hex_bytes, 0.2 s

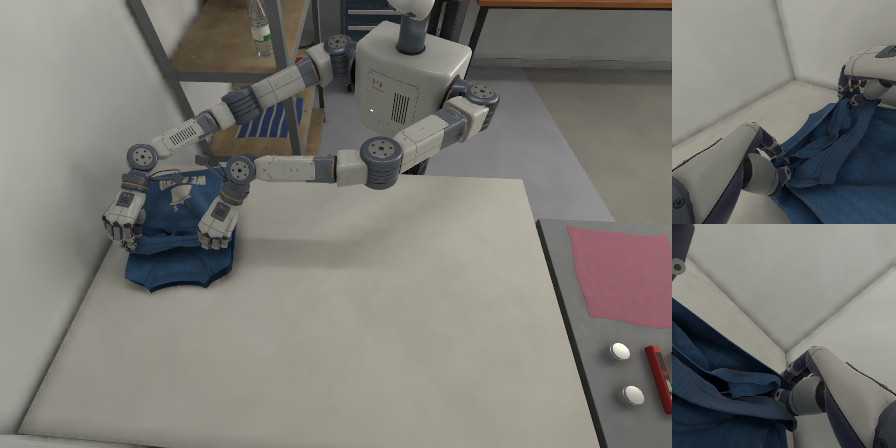R -549 752 430, -20 87 -45, -4 -46 -88, 1, tips 19 41 125, 21 58 127, 3 55 127, -13 48 122, -27 49 109. L -350 754 447, -36 93 1, 34 13 93, 1, tips 15 -43 122, 16 -59 125, 5 -57 125, -13 -52 122, -28 -54 109. Base. Camera 1641, -2 84 54, 100 2 0

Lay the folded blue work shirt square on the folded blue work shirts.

80780A8167F97F57FCFFF8008008008008008008008008008008008008008008007F47F680C80E7F4806FFF800800800800800800800800800800800800800800800800800800
